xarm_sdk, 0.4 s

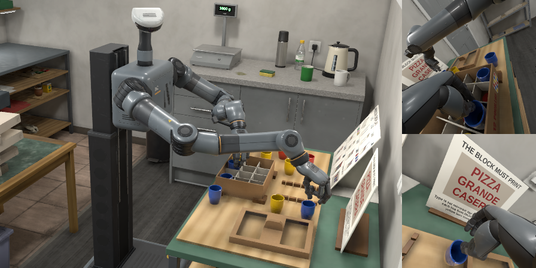R 805 -265 103, 5 5 -100, 96 -27 3, 24, tips 17 27 123, 25 67 125, 6 67 124, -13 40 67. L 482 -75 85, 1 -12 -99, -59 80 -10, 0, tips 17 -39 123, 24 -52 125, 6 -50 124, -13 -42 57. Base. Camera 824 -1721 878, -27 89 -37, 95 31 5
right.set_servo_cartesian([805.0, -264.7, 102.9, 178.0, -3.6, 74.5])
right.set_gripper_position(208)
right.move_thumb(17.1, 26.8, 123.1)
right.move_index(25.3, 67.0, 124.5)
right.move_middle(5.6, 66.7, 124.3)
right.move_ring(-13.1, 40.0, 66.5)
left.set_servo_cartesian([481.7, -74.7, 85.2, -174.4, -3.7, -144.2])
left.set_gripper_position(0)
left.move_thumb(16.9, -39.2, 122.8)
left.move_index(23.9, -51.7, 124.6)
left.move_middle(5.6, -49.5, 123.9)
left.move_ring(-13.5, -42.2, 56.6)
base.move(0.0, 0.0, 0.0)

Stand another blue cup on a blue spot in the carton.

right.set_servo_cartesian([804.8, -264.8, 103.0, 178.0, -3.6, 74.5])
right.set_gripper_position(211)
right.move_thumb(17.2, 26.9, 123.1)
right.move_index(25.5, 67.2, 124.7)
right.move_ring(-13.2, 39.9, 66.1)
left.set_servo_cartesian([482.1, -74.9, 76.1, -174.3, -3.6, -144.2])
left.move_thumb(20.9, -64.5, 111.3)
left.move_index(22.9, -36.9, 118.1)
left.move_middle(5.6, -38.7, 117.8)
left.move_ring(-13.3, -41.9, 56.8)
